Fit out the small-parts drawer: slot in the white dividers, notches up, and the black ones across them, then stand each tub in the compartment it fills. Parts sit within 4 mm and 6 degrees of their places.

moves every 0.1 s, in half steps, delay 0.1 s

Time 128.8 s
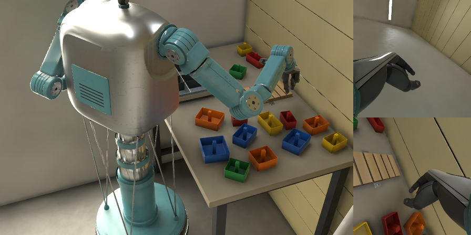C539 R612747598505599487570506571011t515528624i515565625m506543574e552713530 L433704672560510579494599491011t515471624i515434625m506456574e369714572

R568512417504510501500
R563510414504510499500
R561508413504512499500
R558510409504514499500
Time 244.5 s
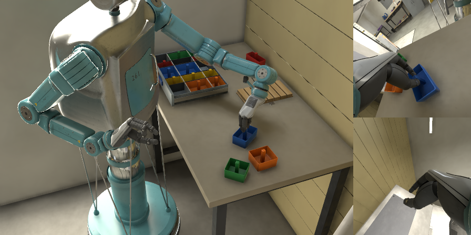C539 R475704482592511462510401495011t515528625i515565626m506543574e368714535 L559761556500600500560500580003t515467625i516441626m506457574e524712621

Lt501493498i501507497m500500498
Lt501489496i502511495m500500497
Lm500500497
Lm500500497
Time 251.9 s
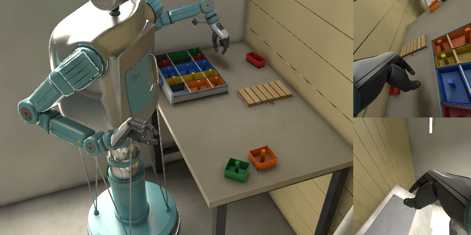C539 R475704482592511462510401495011t515528625i515565626m506543574e368714535 L547748689499600499422500562011t515472624i515434625m507457573e464707686

L577502522502440500500
L577500522502440498500
L576500520502442498500
L576502520502442500500
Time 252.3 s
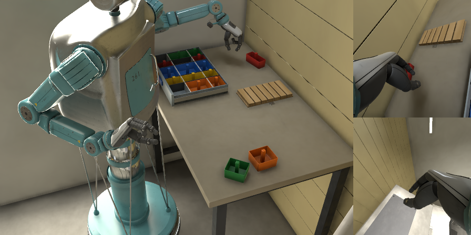C539 R475704482592511462510401495011t515528625i515565626m506543574e368714535 L563748694499600499403499524011t515471624i515434625m507457574e472707685

L577502522502440500500
L577506522502440500500
L574510521502442500500
L568520520502446500500
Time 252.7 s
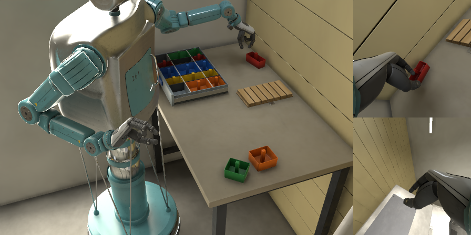C539 R475704482592511461510401495011t515528625i515565626m506543574e368714535 L579749699499600499402499480011t515471624i515434625m507457574e485706683

L559530518502452500500
L541532511502468500500
L519526504502486500500
L506516501502496500500
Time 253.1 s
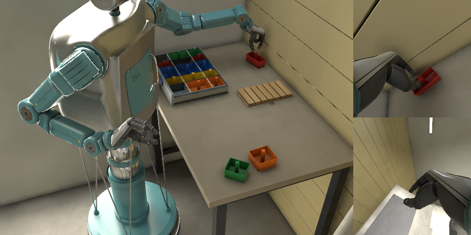C539 R475704482592511461510401495011t515528625i515565626m506543574e368714535 L592754702499600499414499449011t515471624i515434625m507457574e499706677

hold
hold
hold
hold
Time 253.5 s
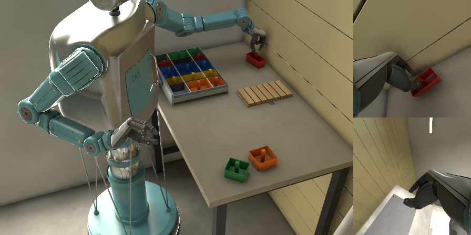C539 R475704482592511461510401495011t515528625i515565626m506543574e368714535 L593756702500600500415500448011t515471624i515434625m507457574e500707676

L498512500500498500500
L496522501t500497500i500502500
L498526500500498498500t500495500i500504500
L500524502t500495500
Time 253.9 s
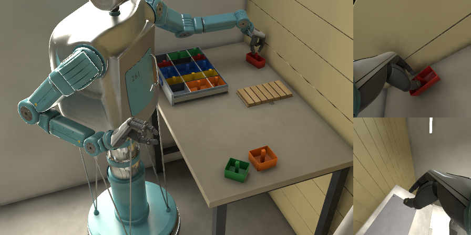C539 R475704482592511462510401495011t515528625i515565626m506543574e368714535 L592759702500600500415500447009t515470624i515435625m507457574e500708675

L500518500t499495500i500504500
L500512500t500495500i501504500
L500506500t500495500i501504500
Lt500499500i500501500
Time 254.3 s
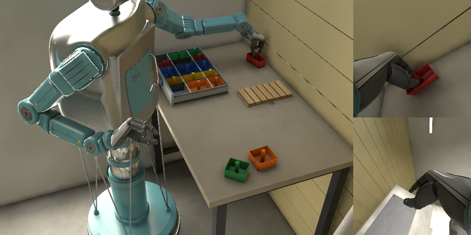C539 R475704482592511462510401495011t515528625i515565626m506543574e368714535 L592762702501600500416500446002t515465625i516439625m507457574e500709674

L500502500t500495498i500504498m500500499
Lt501491496i501508497m500500497
Lt501490496i501509497
Lm500500497
L500494500m500500497
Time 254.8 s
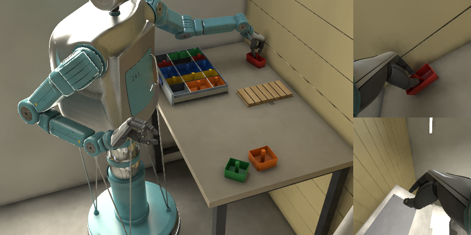C539 R475704482592511462510401495011t515528625i515565626m506543574e368714535 L592762702500600500416500446000t515463624i516440625m507456571e500709674

L500484500m500500497
L498462500m500500497
L496436499
L481420498498492500500i502509497m500500497
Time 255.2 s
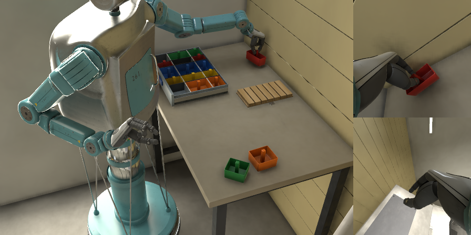C539 R475704482592511462510401495011t515528625i515565626m506543574e368714535 L592757702501600500416500446000t515463624i516440625m507456568e500708675

L457418499497482503500
L432434497495472503500m500500497
L413452495495466503500
L401474495493460504500
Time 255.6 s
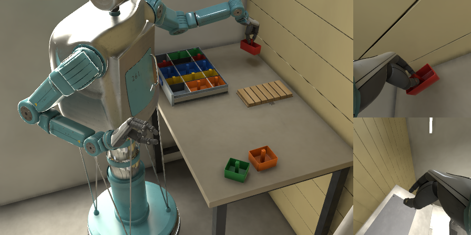C539 R475704482592511462510401495011t515528625i515565626m506543574e368714535 L581741702500600497424498435000t515463624i516440625m507456565e493706680

L395490497493458504500m500499498
L393498497493458504500e432530490
L392502495490456502500e433528486
L392502495490456502500
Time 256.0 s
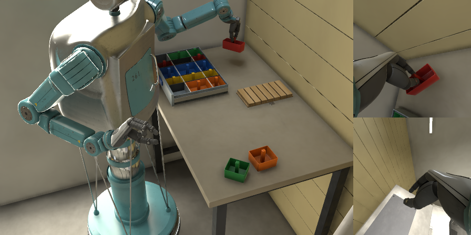C539 R475704482592511461510401495011t515528625i515565626m506543574e368714535 L559739701500600492447494415001t515463624i516440625m507455562e479713679

L392504495492458502500
L392502495492458502500
L392502495492456500500
L392502495492456500500
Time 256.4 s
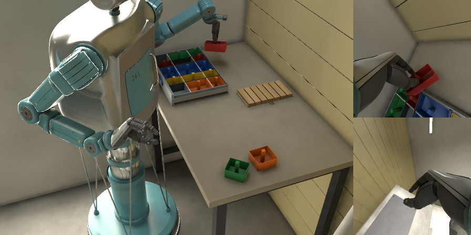C539 R475704482592511461510401495011t515528625i515565626m506543574e368714535 L537739700504599487476488404001t515463624i516440625m507455562e465719674

L392504493492458500500
L392504493491458498500e434516461
L392506493491458498500e420498472
L398512494493460497500e416488473
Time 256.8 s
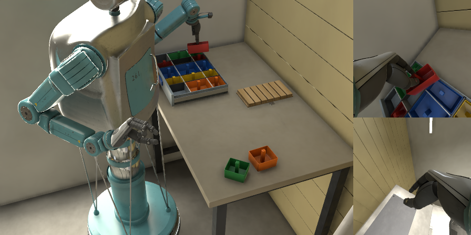C539 R475704482592511461510401495011t515528625i515565626m506543574e368714535 L514739698511598483506483402001t515463624i516440625m507455562e451724666

L411518495495464497500e420484471
L434520496496474499500e434484478
L463518498498486498500e457484489
L485514499498494500500e477490497
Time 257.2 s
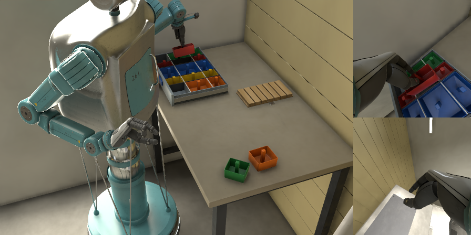C539 R475704482592511461510401495011t515528625i515565626m506543574e368714535 L498742697517597483527479406001t515463624i516440625m507455562e435721660

Lt502491497
L498502500
L500500500500500500500
hold
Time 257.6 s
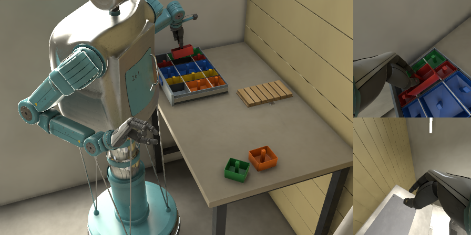C539 R475704482592511462510401495011t515528625i515565626m506543574e368714535 L497744697517597483529479407001t516463624i516440625m507455562e432720660

L500506500e496496501
L500520498498498502500e487488507
L499528496e486484509
L502526498e485486507
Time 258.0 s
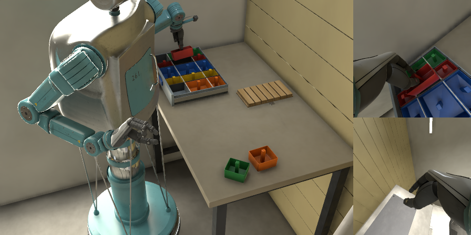C539 R475704482592511462510401495011t515528625i515565626m506543574e368714535 L497746697516597483530478407001t516463624i516440625m507455562e431719660

L496518501e484488503
L491510504e482484504
L491506504502500502500e485484507
L498504500505500505500e495484515
